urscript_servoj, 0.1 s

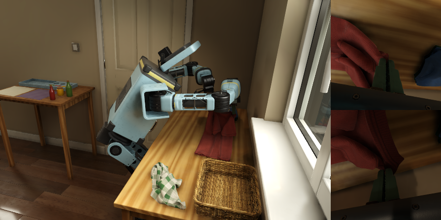R joints 126 24 -87 85 85 -86 85, 609 -94 920, 21 6 -98, 39 91 14, 2. L joints 134 8 -93 101 89 -90 67, 470 -24 922, 22 6 -97, 40 90 14, 3. Torso joints 336. Base. Camera -90 -1488 1508, 15 92 -37, 99 -15 3
servoj([2.2056, 0.4146, -1.5195, 1.4773, 1.4760, -1.5069, 1.4780]) # right
rq_move(251) # right
servoj([2.3472, 0.1480, -1.6304, 1.7557, 1.5598, -1.5700, 1.1675]) # left
rq_move(247) # left
set_torso([0.336])
set_base([0.000, 0.000, 0.0000])

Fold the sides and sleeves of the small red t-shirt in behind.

servoj([2.2017, 0.4061, -1.5242, 1.4694, 1.4702, -1.5060, 1.4781]) # right
rq_move(255) # right
servoj([2.3406, 0.1562, -1.6329, 1.7594, 1.5557, -1.5650, 1.1638]) # left
rq_move(255) # left
